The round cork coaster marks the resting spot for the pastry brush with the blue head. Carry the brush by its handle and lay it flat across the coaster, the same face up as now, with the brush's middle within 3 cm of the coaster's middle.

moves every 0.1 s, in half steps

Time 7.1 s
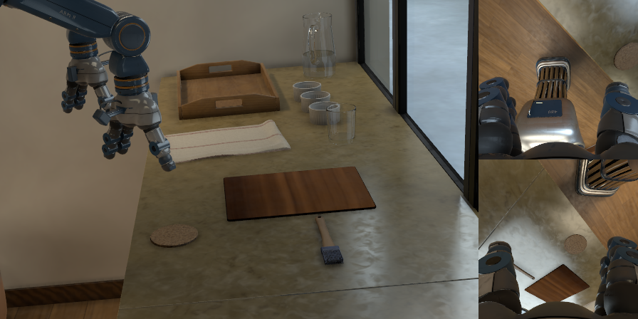C521 R448623585500600500426500567114t500428616i515570617m485570617e383536557 L411624670500600500574500432115t500572616i515429617m485429617e340549648

hold
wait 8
R502500500500502500500
R518506506498514502500t500505500i500494500m500494500
R538512512496530506500t500511500i500488500m500488500
R558516518496548508500t500511500i500489500m500489500
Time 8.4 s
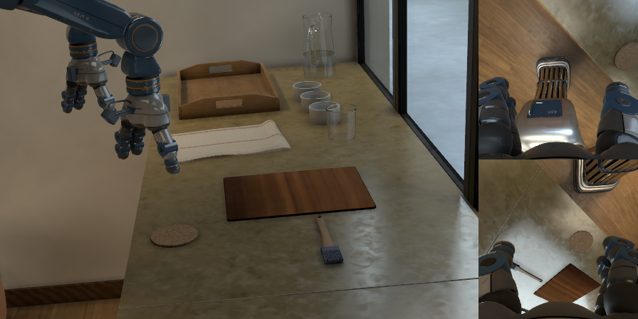C521 R453624587497600498438499578105t500435617i515562618m485563618e388538560 L411624670500600500574500432115t500572616i515429617m485429617e340549648

R568520520496560510500t500510499i500490499m500490499
R566520522498564512500t500510499i500490499m500490499
R562518520498566512500t500511500i500489500m500489500
R558518518500566512500t500511499i500490499m500490499
R556518516502566512500t500507500i500495500m500495500
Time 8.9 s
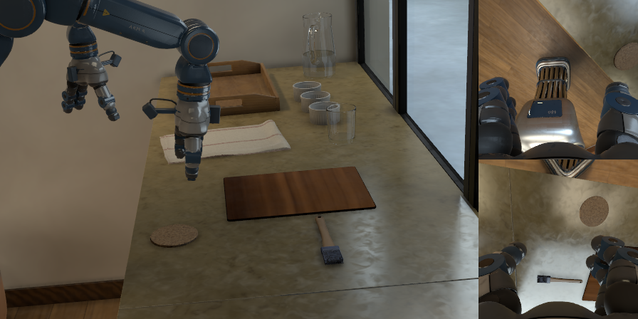C521 R471630593485599502495497600076t500450616i515548617m485548617e407549571 L411624670500600500574500432115t500572616i515429617m485429617e340549648

R554516514504566512500t500501500i500499500m500499500
R552516516506566512500t500502500i500498500m500498500
R550516514506566512500t500511499i500490500m500490500
R550516514508564510500t500502499i500498499m500498499
R548516514510564508500
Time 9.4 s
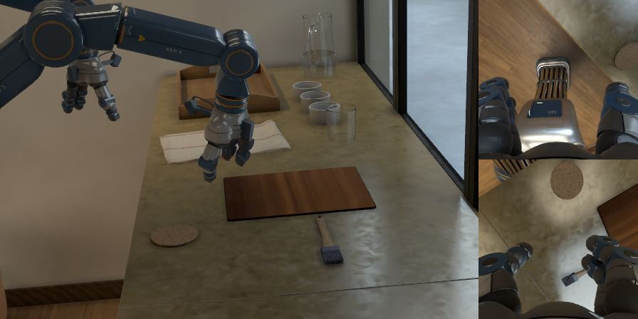C521 R485634597480596520555494583065t500456615i515543617m485543617e420564576 L411624670500600500574500432115t500572616i515429617m485429617e340549648

R548514514510566508500
R548514514510566508500t500498500
R546516514512566506500
R546518514514566502500
R546518512514566502500
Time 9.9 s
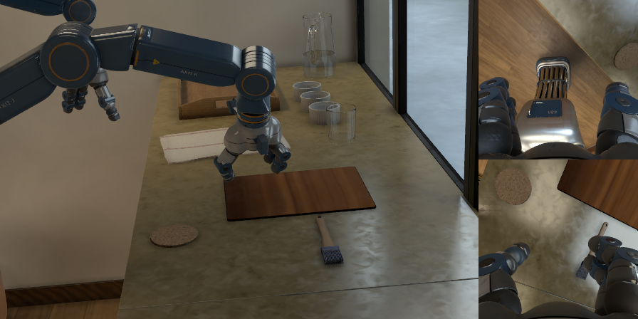C521 R498639601493592539594493534070t500453615i515546616m485546616e426574575 L411624670500600500574500432115t500572616i515429617m485429617e340549648

R544518514514566500500
R544520514514566498500
R546520514514568496500
R546520514512568496500
R546522514512566494500
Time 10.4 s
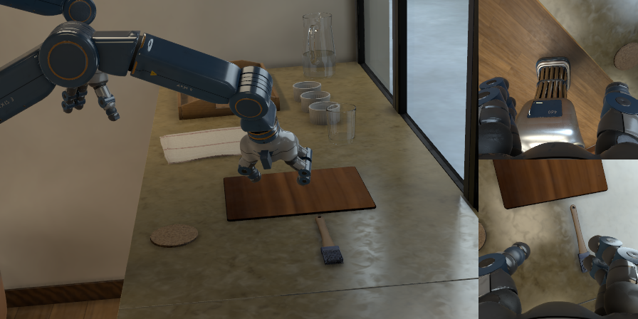C521 R511645605522586546595491471070t500453615i515546616m485546616e426573575 L411624670500600500574500432115t500572616i515429617m485429617e340549648

R546524516512566492500
R546526516510566490500
R546530518508566490500
R548534518508566488500
R550538518506566488500
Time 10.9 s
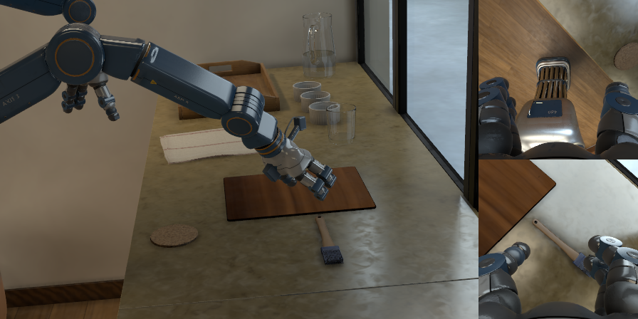C521 R524653609553579530559490420070t500453615i515546616m485546616e426575584 L411624670500600500574500432115t500572616i515429617m485429617e340549648

R552546518504568488500
R554550520502566486500
R552554520500550486500
R548556520500532490500
R536552514500516494500
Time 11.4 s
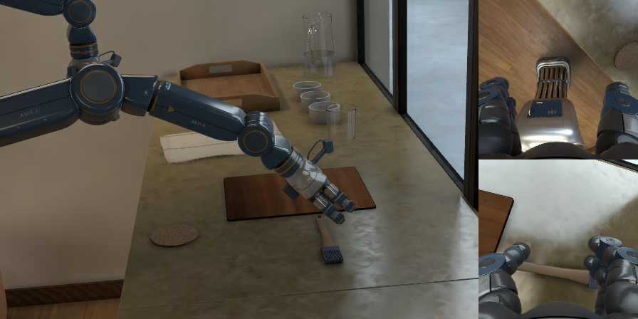C521 R538668614568574503517489402070t500453615i515546616m485546616e428600605 L411624670500600500574500432115t500572616i515429617m485429617e340549648

R522540510
R510520504 L498498498
R502504502498500500500
hold
hold
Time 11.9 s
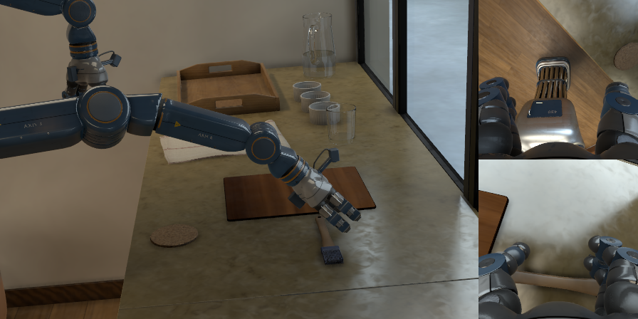C521 R540672615568573502515488402070t500453615i515546616m485546616e429611604 L411624670500600500574500432115t500572616i515429617m485429617e340549648

hold
hold
R498498498
R498498498
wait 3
R500504498
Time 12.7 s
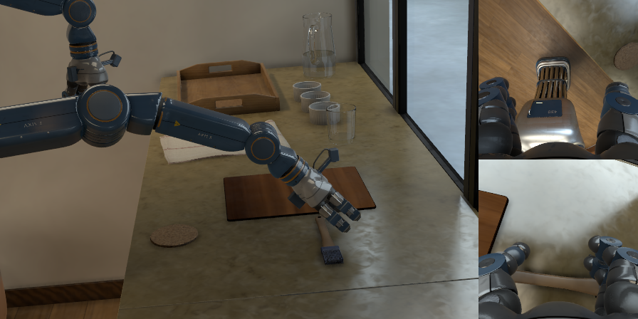C521 R540672615568573502515488402070t500453615i515546616m485546616e429610605 L411624670500600500574500432115t500572616i515429617m485429617e340549648

R500508496
R500510494
R500508494
R498508494
R498508494
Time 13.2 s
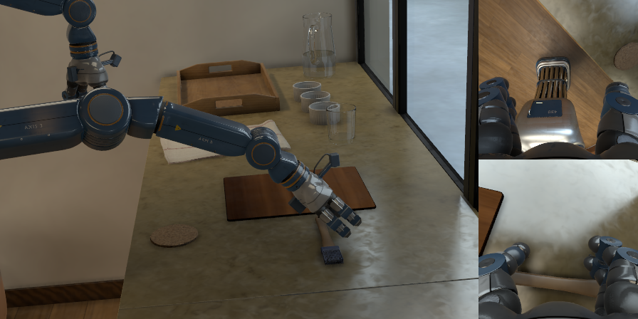C521 R540674614568573502516488402070t500453615i515546616m485546616e429611604 L411624670500600500574500432115t500572616i515429617m485429617e340549648

R500508494
R500510492
R500510494
R500510498
R500510500
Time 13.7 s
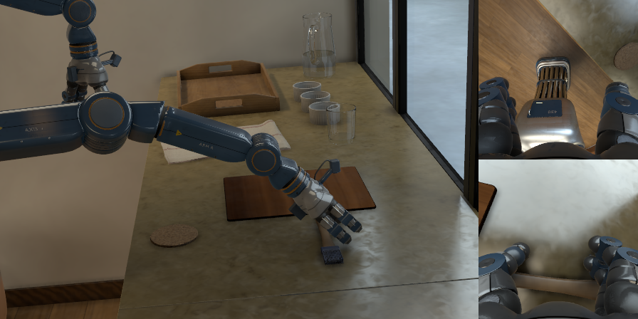C521 R540677612568573502515488402070t500453615i515546616m485546616e430613603 L411624670500600500574500432115t500572616i515429617m485429617e340549648

R498512500
R498516500500500500500
R500500498
hold
hold
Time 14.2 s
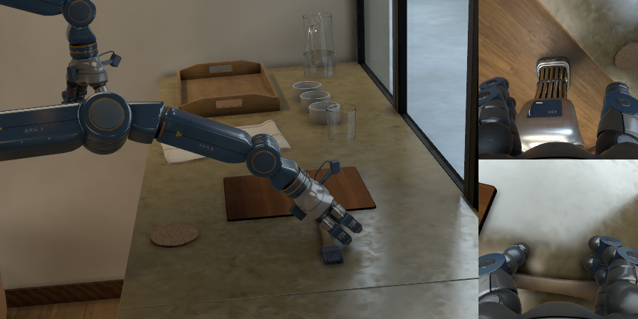C521 R540677612568573503515489402070t500453615i515546616m485546616e430613602 L411624670500600500574500432115t500572616i515429617m485429617e340549648

hold
hold
Rt500499500
R492498500
R480496498
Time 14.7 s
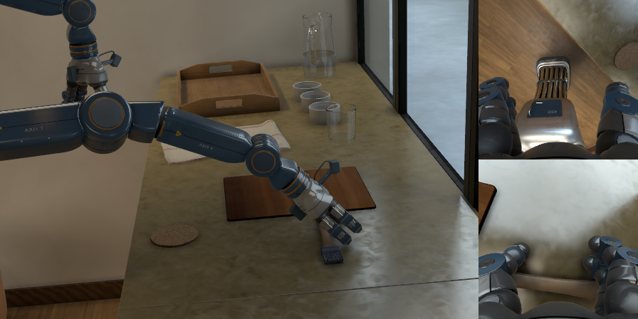C521 R539677612568573502515489402070t500453615i515546616m485546616e430612603 L411624670500600500574500432115t500572616i515429617m485429617e340549648

R464496498
R450496498
R442498496
R440500496
R440500496
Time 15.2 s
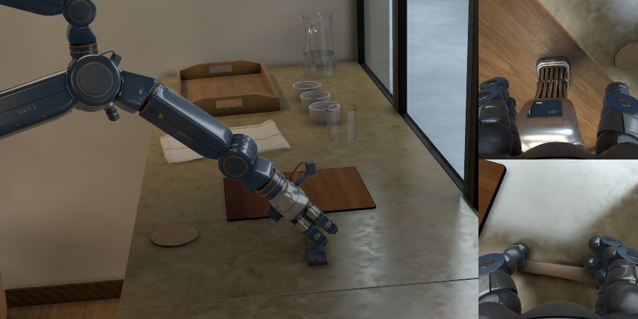C521 R526677611569573502516488402071t500453615i515546616m485546616e426593606 L411624670500600500574500432115t500572616i515429617m485429617e340549648

R440500498
R440500498
R442500496
R446500496
R456500496
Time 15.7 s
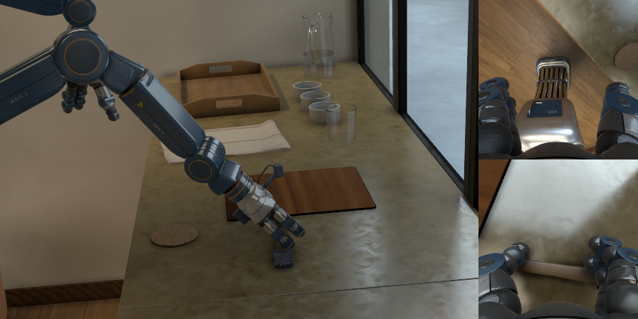C521 R511677611569573502516488402071t500453615i515546616m485546616e423579601 L411624670500600500574500432115t500572616i515429617m485429617e340549648

R472496498
R490486500
R502482500
R502490498
hold
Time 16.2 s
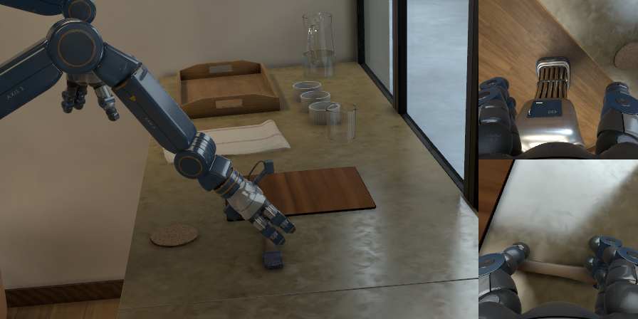C521 R507674611568573502516488402071t500453615i515546616m485546616e422575600 L411624670500600500574500432115t500572616i515429617m485429617e340549648

hold
hold
hold
R500484500500492504500t500503499i500497499m500497499
R500470500500480510500t500508495i500491495m500491495
R498466498498466518500t500512493i500487493m500487493
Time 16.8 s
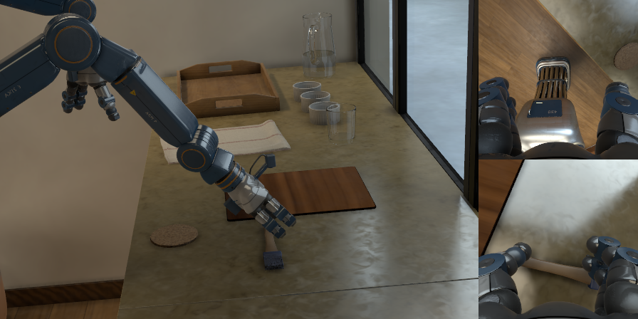C521 R507670611564577509526489404061t500457613i515541614m485541614e421572596 L411624670500600500574500432115t500572616i515429617m485429617e340549648

R498470498496452524500t500512494i500488494m500488494
R498474500494444528500t500501500i500499500m500499500
R494476500492444528500t500507497i500495498m500495498
R488484502488444526500t500503499i500497499m500497499
R486492504486444524500t500502498i500497498m500497498
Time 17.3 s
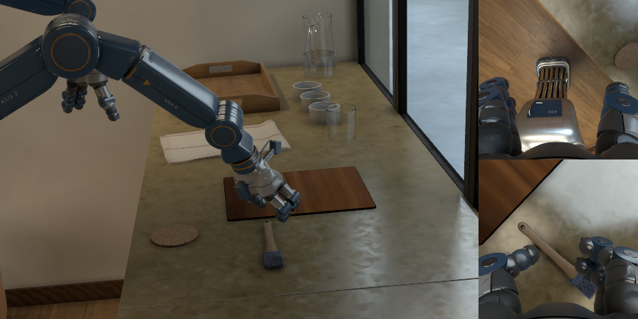C521 R506664611533591526572494431043t500467608i515532610m485532610e424571584 L411624670500600500574500432115t500572616i515429617m485429617e340549648

R486506506484444524500t500503499i500498499m500498499
R490516504482444522500t500501500
R494520504478444520500t500501500i500499500
R494522504476446518500m500499500
R494524502476446514500
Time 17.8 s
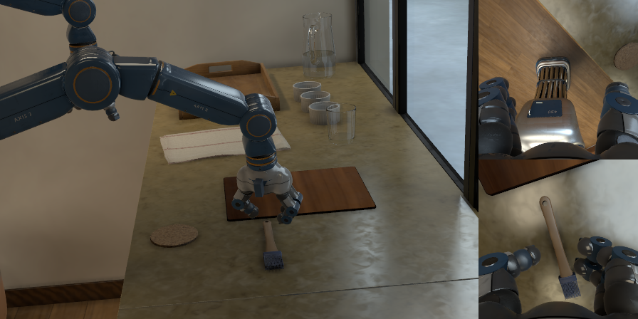C521 R504669612503599517597501477040t500468608i515531609m485531609e430587587 L411624670500600500574500432115t500572616i515429617m485429617e340549648

R496526500476448512500
R496528500480460508500
R496528502486474504500
R498516502494486502500
hold
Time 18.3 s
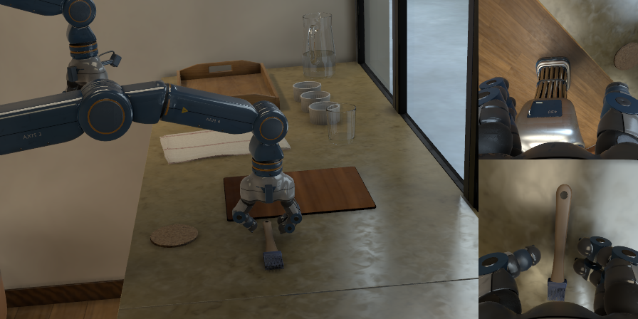C521 R503675613495600503600505504040t500468608i515531609m485531609e432603592 L411624670500600500574500432115t500572616i515429617m485429617e340549648

R500500500
hold
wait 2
R500502498t500505500i500495500m500495500
R500506498
R502510500t500505500i500495500m500495500
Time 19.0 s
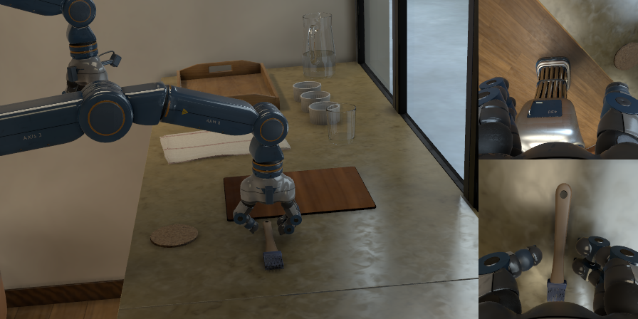C521 R503676613495600503600505504037t500469608i515529609m485529609e433604592 L411624670500600500574500432115t500572616i515429617m485429617e340549648

R502510500t500505500i500495500m500495500
R500510500t500501500i500499500m500499500
R500510500t500503498i500498499m500498499
R500510500t500501500i500499500m500499500
R498510500t500503499i500498499m500498499
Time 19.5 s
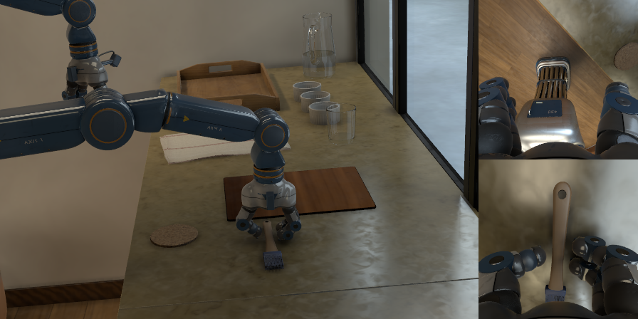C521 R503679613495600504600505504027t500475607i515525609m485524609e433608593 L411624670500600500574500432115t500572616i515429617m485429617e340549648

R500510500t500504498i500497499m500497499
R500510500t500501500i500498500m500498500
R500510498t500501500i500499500m500499500
R498498498t500502500i500498500m500498500
Rt500504498i500497498m500497499
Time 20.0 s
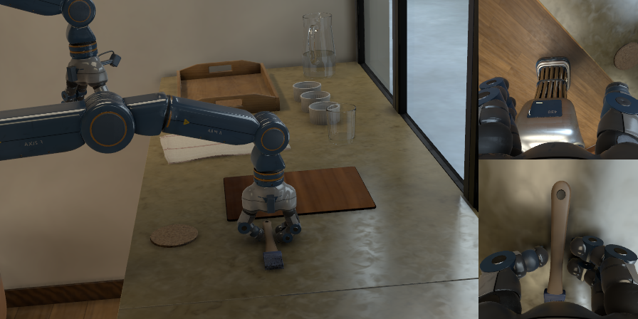C521 R504680613495600504600504504023t500477607i515523609m485522608e433609593 L411624670500600500574500432115t500572616i515429617m485429617e340549648

Rt500504498i500497499
Ri500497499m500497499
hold
Ri500498500
Rt500495503i500503502m500503502
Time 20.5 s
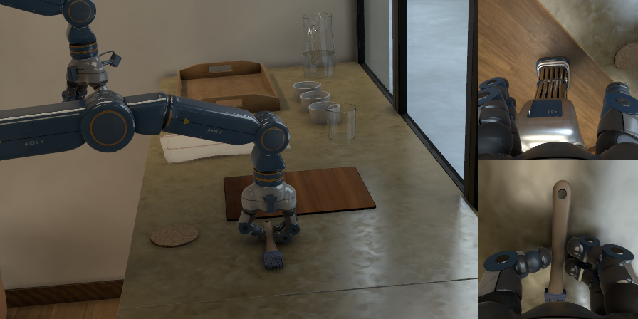C521 R503680613495600504600505504015t500481605i515519608m485519607e433609593 L411624670500600500574500432115t500572616i515429617m485429617e340549648

R500494500m500504502
R498492500t500501503i500498502m500498502
Ri500496501
Rt500505500i500495500
Rt500505500i500494500m500495500
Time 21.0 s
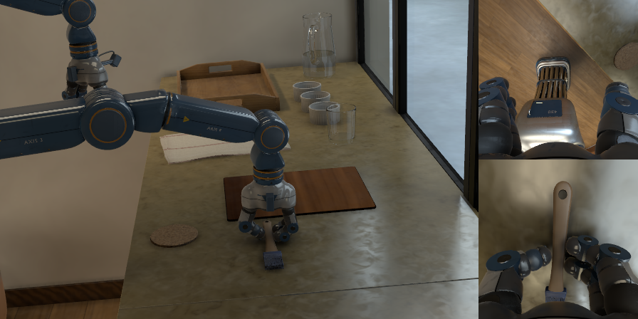C521 R503679613495600504600505504014t500481608i515517610m485518610e433607593 L411624670500600500574500432115t500572616i515429617m485429617e340549648

Rt500505500i500494500m500495500
Rt500505500i500494502m500494501
Rt500505500i500493502m500493503
Rt500502498i500498498m500499498
Rt500502497i500498496m500498496
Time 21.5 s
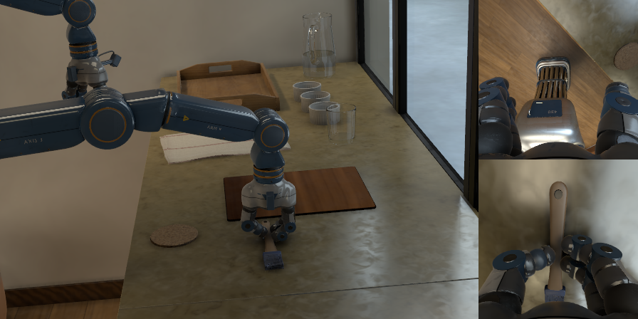C521 R503679613495600504600505504005t500485609i515513612m485513611e433607592 L411624670500600500574500432115t500572616i515429617m485429617e340549648

hold
Rt500502498
hold
Ri500497497
hold
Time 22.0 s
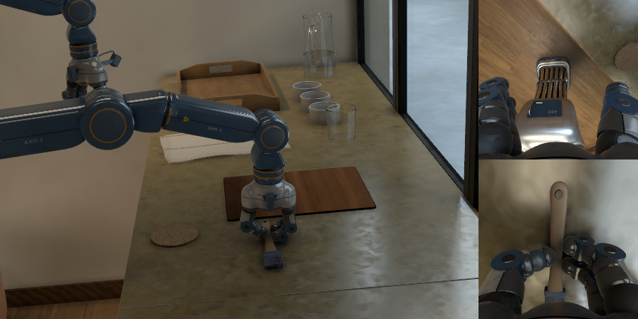C521 R503679613495600504600505504007t500485607i515514610m485515610e433607593 L411624670500600500574500432115t500572616i515429617m485429617e340549648

Rt500503498i500495496m500496497
R500496500
R500488500t500504498m500495497
R500474500
R496456500
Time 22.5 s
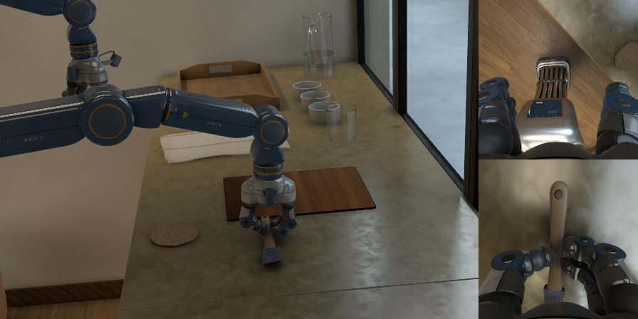C521 R503676613495600504600505504006t500485608i515513609m485514609e433606592 L411624670500600500574500432115t500572616i515429617m485429617e340549648

R486446506
R464448514
R440458524t500506496m500497498
R420476529
R410492533
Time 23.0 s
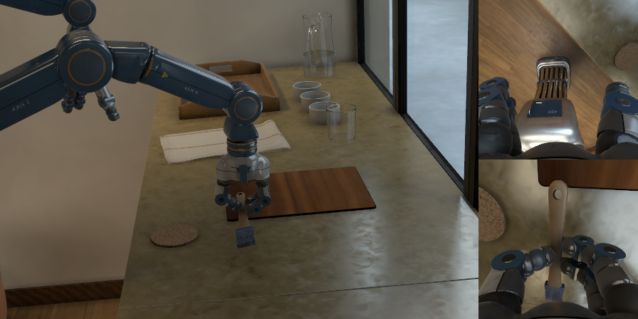C521 R489666619495600504600504504006t500484608i515513609m485513609e426581594 L411624670500600500574500432115t500572616i515429617m485429617e340549648

R404498537498500502500
R404500537
R404504537
R408510535
R420516529
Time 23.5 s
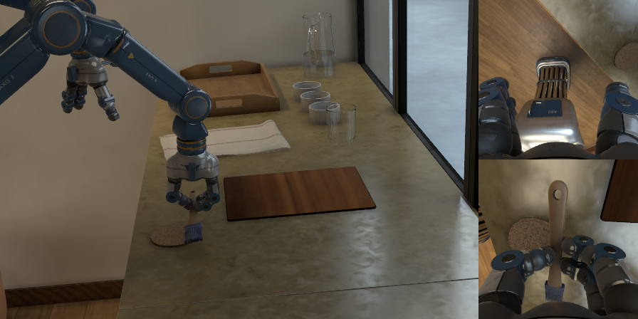C521 R466667628495600503600505504006t500484608i515513609m485513609e415564598 L411624670500600500574500432115t500572616i515429617m485429617e340549648

R438520524
R458524516
R474522510
R488512504
hold
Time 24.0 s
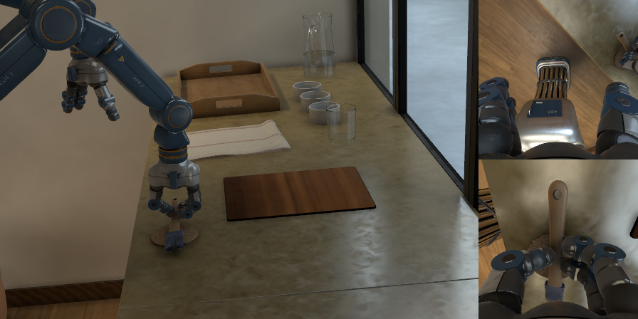C521 R455672632495600503600505504006t500484608i515513609m485513609e413563601 L411624670500600500574500432115t500572616i515429617m485429617e340549648

hold
R500512498502500500500
R498524498i500496498
R498524498
R500518500t500505497i500497499
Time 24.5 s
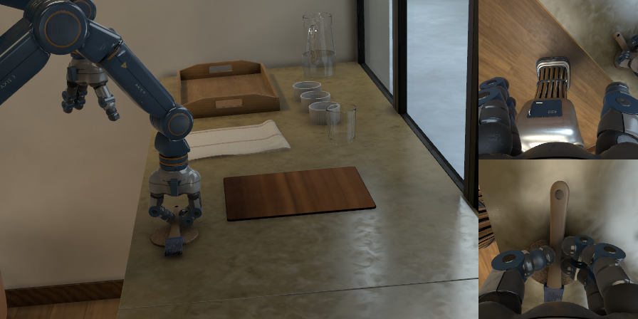C521 R455676632495600504600505504006t500485608i515514610m485514609e414565601 L411624670500600500574500432115t500572616i515429617m485429617e340549648

Rt500501499i500499499m500499499
R500504500t500499500i500500499m500501500
Rt500498500i500501499
Rt500497500i500502499m500502500
Rt500496500i500503499m500503500
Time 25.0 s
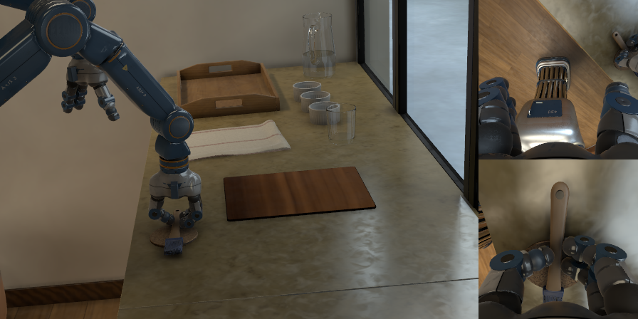C521 R455678632495600504600505504008t500484608i515514609m485514609e415566602 L411624670500600500574500432115t500572616i515429617m485429617e340549648

Rt500493500i500506500m500506500
Rt500492500i500508500m500508500
R498496498i500507501
R498494498t500499500i500502501m500502501
R500480500t500496500i500505501m500506501
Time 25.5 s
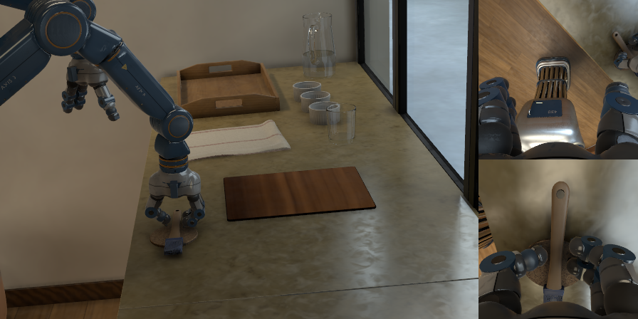C521 R455677632495600504600505504023t500476608i515522609m485521609e415565602 L411624670500600500574500432115t500572616i515429617m485429617e340549648

R498460500t500491500i500510500m500510500
R492434496t500485502i500516502m500515502
R484414490t500486503i500515503m500514503
R472412484i500510502
R460422478t500495501m500506501
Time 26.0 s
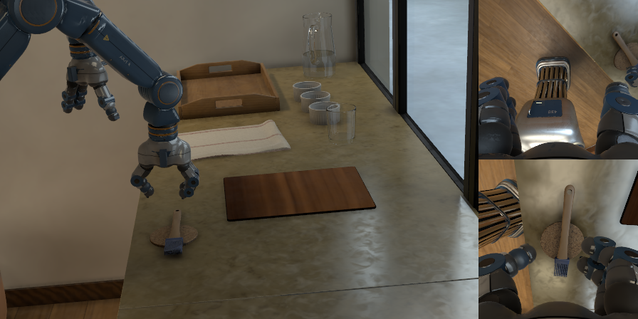C521 R451657629495600504600505504053t500461611i515537612m485537612e407553595 L411624670500600500574500432115t500572616i515429617m485429617e340549648

R462438478
R470456482
R482476490
hold
R500498498
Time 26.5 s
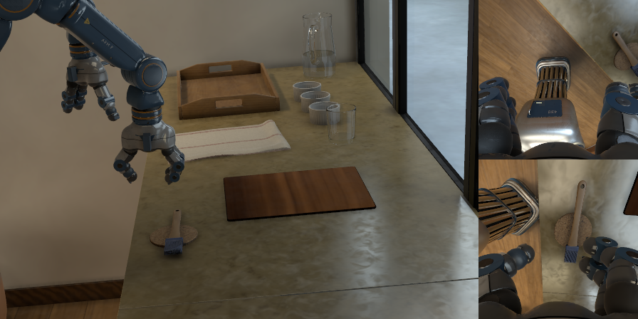C521 R445649626495600504600505504056t500460611i515538612m485539612e400546589 L411624670500600500574500432115t500572616i515429617m485429617e340549648

hold
hold
hold
hold
hold
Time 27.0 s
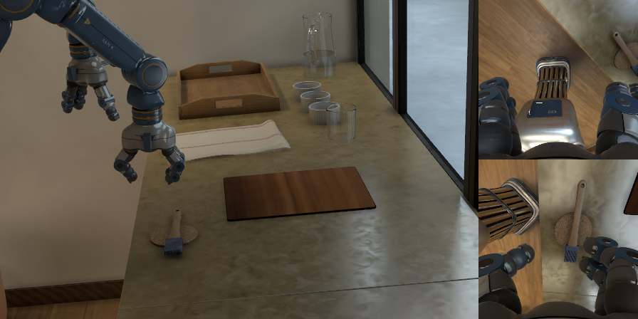C521 R445649626495600504600505504056t500460611i515538612m485539612e400546589 L411624670500600500574500432115t500572616i515429617m485429617e340549648

hold
hold
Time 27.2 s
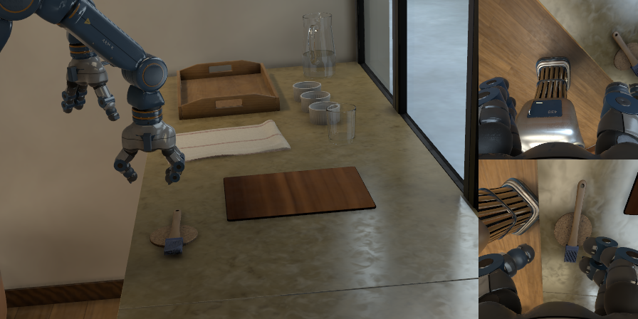C521 R445649626495600504600505504056t500460611i515538612m485539612e400546589 L411624670500600500574500432115t500572616i515429617m485429617e340549648

hold
hold
hold
hold
hold
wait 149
done
